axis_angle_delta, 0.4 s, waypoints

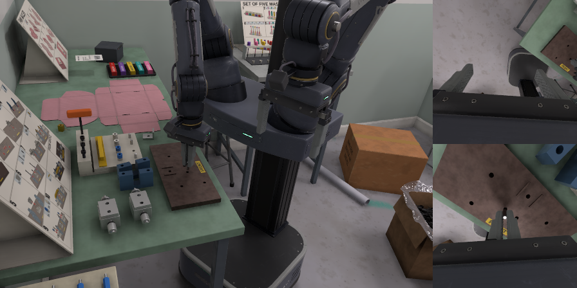R 386 9 54, 0 0 -100, 28 -96 0, 6. L 433 318 287, 0 0 -100, 0 -100 0, 110. Base. Camera 993 593 633, -67 -53 -52, -66 75 7

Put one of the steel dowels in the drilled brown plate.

right position: 0.0 -0.2 -1.1; rotation: -0.02 -0.96 -0.26 0.4; gripper: 0.0
left position: -0.1 0.0 0.0; rotation: 0.67 -0.74 -0.06 0.1
base: 0.0 0.0 0.1
